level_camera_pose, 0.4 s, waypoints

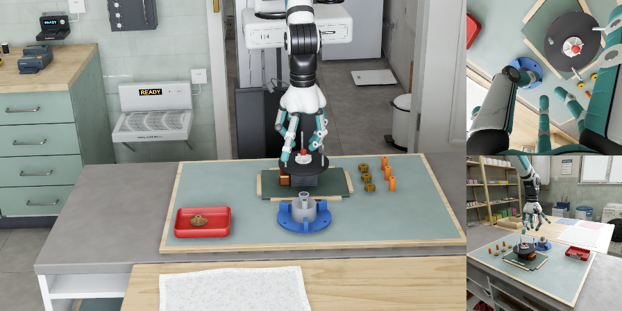R 131 674 1411, 0 100 0, 99 0 -14, 36, tips 0 -26 146, 113 -37 129, 16 21 147, -15 21 146, -112 -37 129. Base. Camera 849, -2 44 90, 100 6 0
R533669603500600500599500486036t500500500i500500500m500500500r500500500l500500500 B500500500

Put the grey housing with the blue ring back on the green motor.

R531679582500600500598500519036i499500501l501500501
